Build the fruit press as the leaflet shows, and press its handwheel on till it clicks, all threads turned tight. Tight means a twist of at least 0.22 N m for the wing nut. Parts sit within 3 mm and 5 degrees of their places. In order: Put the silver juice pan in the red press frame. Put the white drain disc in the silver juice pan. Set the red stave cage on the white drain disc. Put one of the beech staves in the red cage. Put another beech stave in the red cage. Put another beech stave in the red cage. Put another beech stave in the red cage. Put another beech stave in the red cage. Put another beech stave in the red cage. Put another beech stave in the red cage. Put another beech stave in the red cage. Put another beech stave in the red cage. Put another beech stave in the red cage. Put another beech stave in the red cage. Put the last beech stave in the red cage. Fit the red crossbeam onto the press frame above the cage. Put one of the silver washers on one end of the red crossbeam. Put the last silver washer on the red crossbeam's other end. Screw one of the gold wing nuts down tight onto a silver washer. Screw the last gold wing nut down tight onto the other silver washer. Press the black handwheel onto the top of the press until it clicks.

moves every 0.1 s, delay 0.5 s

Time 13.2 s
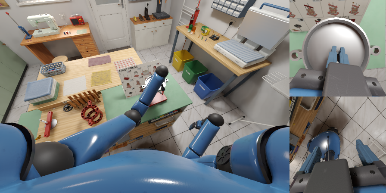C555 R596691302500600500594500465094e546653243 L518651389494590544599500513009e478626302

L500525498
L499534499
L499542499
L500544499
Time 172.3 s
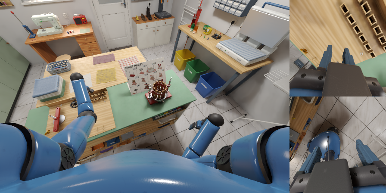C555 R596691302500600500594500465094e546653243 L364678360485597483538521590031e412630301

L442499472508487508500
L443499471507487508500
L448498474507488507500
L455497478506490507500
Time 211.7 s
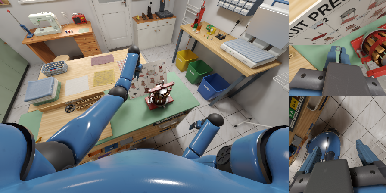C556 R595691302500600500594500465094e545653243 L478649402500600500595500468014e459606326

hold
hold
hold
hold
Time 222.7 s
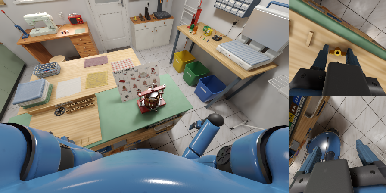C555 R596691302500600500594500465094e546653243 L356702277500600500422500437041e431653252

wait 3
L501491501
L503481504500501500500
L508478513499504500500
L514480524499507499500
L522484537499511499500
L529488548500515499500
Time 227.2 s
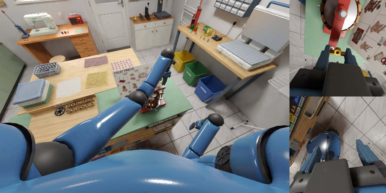C555 R596691302500600500594500465094e545653243 L532640381500600500455500589041e488601317

hold
hold
hold
L500504500499500500500
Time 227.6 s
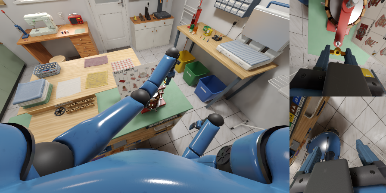C555 R596691302500600500594500465094e546653243 L535639380500600500457500590041e490599316

L499509501499500501500
L499510501
L500508500
L500506500
L500505500
L500504499
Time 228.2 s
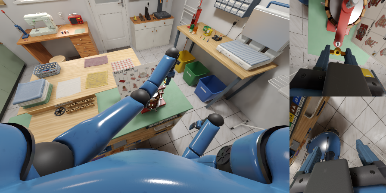C555 R596691302500600500594500465094e546653243 L535641380500600499457501590041e490599317

L500504499
L500505500
L500506500
L500506500
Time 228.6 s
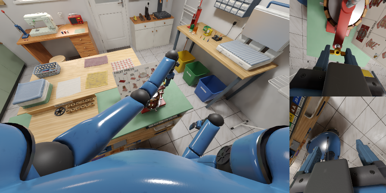C555 R596691302500600500594500465094e546653243 L535644380499600499457500590041e489600316

L500505500
hold
L500502500
hold
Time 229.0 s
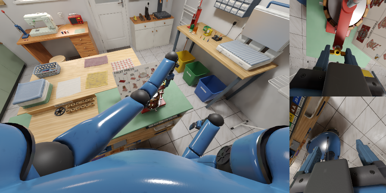C555 R596691302500600500594500465094e546653243 L535647380499600499457500590041e489600316

hold
L500501500500524500500
L500501500500549500500
L500501500500558500500
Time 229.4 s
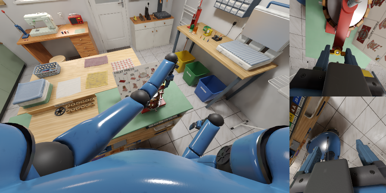C555 R596691302500600500594500465094e546653244 L535648380499600499457500590041e489600316

L500501500500559500500
L500501500500559500500
L500501500500559500500
L500501500500559500500
L500501500500559500500
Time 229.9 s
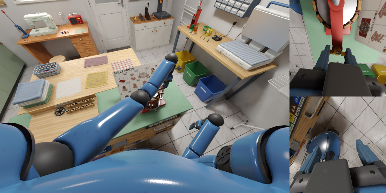C555 R596691302500600500594500465094e546653243 L535648380499600500502500600041e489601316

L500501500500559500500
L500501500500559500500
L500501500500559500500
L500501500500559500500
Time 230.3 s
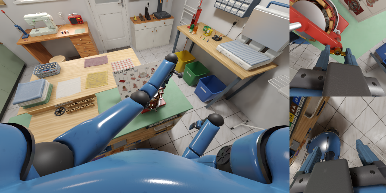C555 R596691302500600500594500465094e546653243 L535648380499600501578500562041e489602316

L500501500500559500500
L500501500500559500500
L500501500500559500500
L500501500500558500500
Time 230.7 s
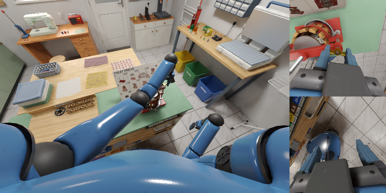C555 R596691302500600500594500465094e546653243 L535648380500600501598500479041e489602315

L500501500500558500500
L500501500500558500500
L500501500500558500500
L500501500500558500500
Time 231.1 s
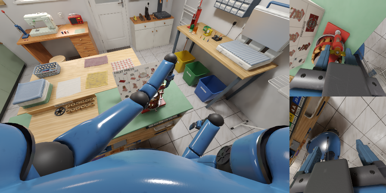C555 R596691302500600500594500465094e546653244 L535648380501600501555500416041e489602316

L500501500500558500500
L500501500500558500500
L500501500500558500500
L500501500500554500512
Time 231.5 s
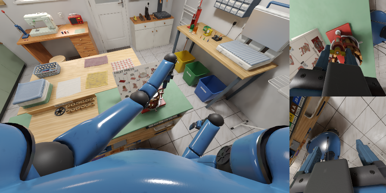C555 R596691302500600500594500465094e546653244 L535648380501600500460500408041e489601316

L500501500500534500500
L500501500500513500500
hold
L500499500500496500500
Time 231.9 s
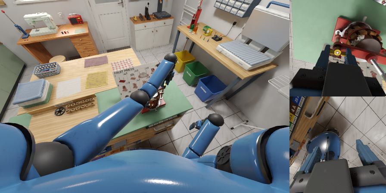C555 R596691302500600500594500465094e546653244 L535648380500600499404500472041e489601316

L500499500501476500500
L500498500501454500500
L500499499501445500500
L500499500500444500500
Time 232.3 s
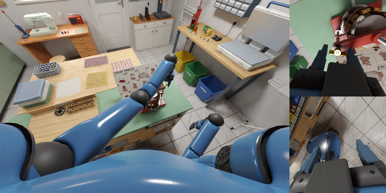C555 R596691302500600500594500465094e546653243 L535649380500600499401500514053e489601316

L500500500500444500500
L500499500500443500500
L500500499500443500500
L500500500500443500500
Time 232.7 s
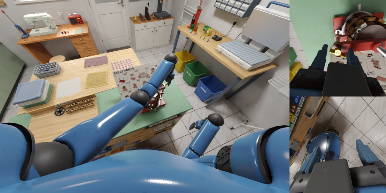C555 R596691302500600500594500465094e546653243 L535648380500600500405500468053e489602316

L500500500500444500500
L500499500500444500500
L500499500499444500500
L500500500499443500500
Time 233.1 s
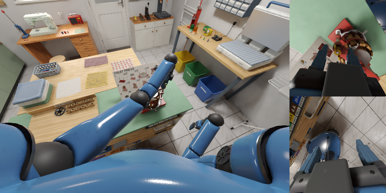C555 R596691302500600500594500465094e546653243 L535648380500600500462500407053e489602315

L499500500500443500500
L499500499500444500500
L500500499500444500500
L500499500500443500500
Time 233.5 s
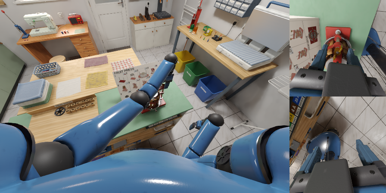C555 R596691302500600500594500465094e546653243 L535648380500600500535500406053e489602316

L500499500500444500500
L500500500500444500500
L500500500500443500500
L500500500500443500500
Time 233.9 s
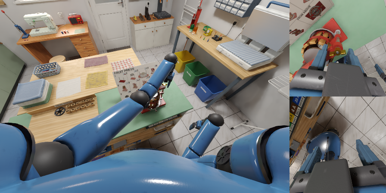C555 R596691302500600500594500465094e546653243 L535648380500600500597500475053e489602316

L500499500500444500500
L500499499500447500500
L500500499500467500500
hold
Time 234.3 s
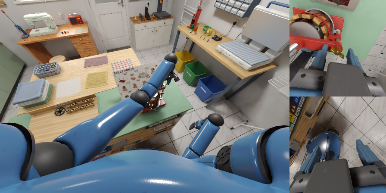C555 R596691302500600500594500465094e546653243 L535648380500600500582500557053e489601316

L500500500500498500500
hold
hold
L500499500500501500460
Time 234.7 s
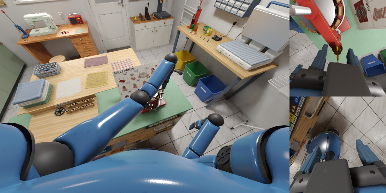C555 R596691302500600500594500465094e546653243 L535648380500600500517500599053e489601316

L500499500500501500460
L499500500500500500460
hold
L500500500500500500460
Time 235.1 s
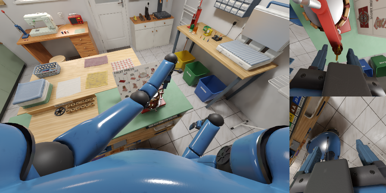C555 R596691302500600500594500465094e546653243 L535648380500600500513500599053e489601316

L500499500500500500470
hold
hold
hold
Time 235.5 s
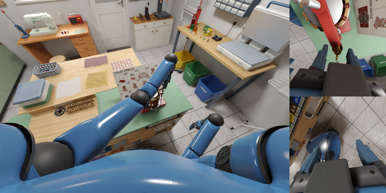C555 R596691302500600500594500465094e546653243 L535648380500600500513500599037e489601316

hold
L500499500500504500500
L500499500500524500500
L500499500500545500500
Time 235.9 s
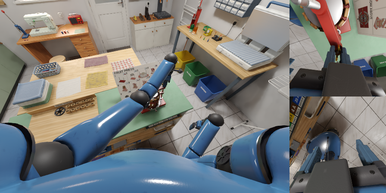C555 R596691302500600500594500465094e546653243 L535648380500600500513500599017e489601316

L500499500500555500500
L500499500500556500500
L500499500500557500500
L500499500500557500500
